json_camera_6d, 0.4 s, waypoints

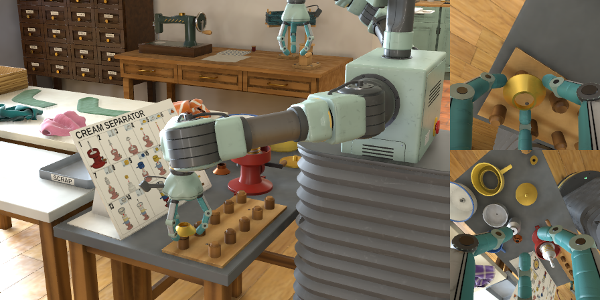R 225 -324 1897, 0 95 32, -1 32 -95, 39, tips 0 -28 146, 24 14 146, -24 14 146. L -100 192 1419, 0 95 32, -56 -26 79, 55, tips 0 35 147, 31 -18 146, -32 -18 147. Base. Camera 675, 0 -95 -32
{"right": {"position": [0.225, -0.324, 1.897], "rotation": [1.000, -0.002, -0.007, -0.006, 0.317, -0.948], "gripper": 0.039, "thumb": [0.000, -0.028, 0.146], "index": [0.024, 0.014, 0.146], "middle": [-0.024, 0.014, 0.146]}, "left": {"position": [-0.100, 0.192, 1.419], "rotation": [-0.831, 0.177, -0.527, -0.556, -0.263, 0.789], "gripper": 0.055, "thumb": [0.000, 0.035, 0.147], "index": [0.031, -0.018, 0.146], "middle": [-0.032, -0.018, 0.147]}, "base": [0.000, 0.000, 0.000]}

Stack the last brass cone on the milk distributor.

{"right": {"position": [0.226, -0.323, 1.898], "rotation": [1.000, -0.002, -0.007, -0.006, 0.316, -0.949], "gripper": 0.040, "thumb": [0.000, -0.028, 0.146], "index": [0.025, 0.014, 0.146], "middle": [-0.024, 0.014, 0.146]}, "left": {"position": [-0.046, 0.071, 1.511], "rotation": [-0.831, 0.176, -0.527, -0.556, -0.260, 0.790], "gripper": 0.040, "thumb": [0.000, 0.032, 0.146], "index": [0.029, -0.017, 0.147], "middle": [-0.029, -0.017, 0.147]}, "base": [0.000, 0.000, 0.000]}
